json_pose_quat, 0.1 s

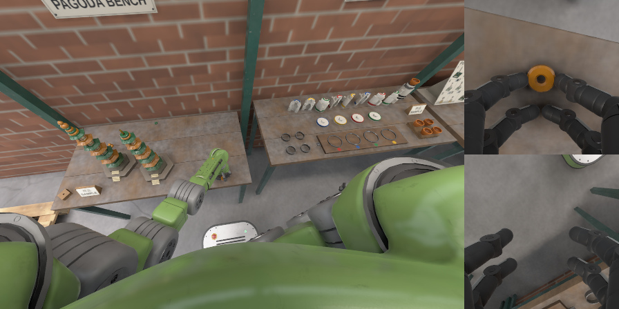R 167 -503 318, 0 0 -100, 58 81 0, 57, tips 18 -37 146, 18 36 147, -18 36 146, -18 -36 147. L 466 0 16, 0 0 -100, -18 98 0, 25, tips 18 20 146, 18 -21 146, -18 -9 143, -18 8 143. Base. Camera 96 -11 945, 48 -7 -87, -15 -99 0
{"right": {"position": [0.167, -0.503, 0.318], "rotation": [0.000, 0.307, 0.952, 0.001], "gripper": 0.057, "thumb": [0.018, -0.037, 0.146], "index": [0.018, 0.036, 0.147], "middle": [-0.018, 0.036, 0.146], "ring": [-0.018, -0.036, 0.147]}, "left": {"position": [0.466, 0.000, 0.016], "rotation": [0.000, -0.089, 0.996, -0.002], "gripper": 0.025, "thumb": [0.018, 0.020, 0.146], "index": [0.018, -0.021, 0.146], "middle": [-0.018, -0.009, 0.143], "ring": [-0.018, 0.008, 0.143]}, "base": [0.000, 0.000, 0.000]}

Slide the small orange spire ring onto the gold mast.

{"right": {"rotation": [0.000, 0.307, 0.952, 0.000], "middle": [-0.018, 0.037, 0.147], "ring": [-0.018, -0.037, 0.147]}, "left": {"position": [0.467, -0.001, 0.033], "rotation": [0.001, -0.089, 0.996, -0.002], "gripper": 0.010, "thumb": [0.018, 0.012, 0.144], "index": [0.018, -0.011, 0.143], "middle": [-0.018, -0.011, 0.143], "ring": [-0.018, 0.011, 0.144]}}
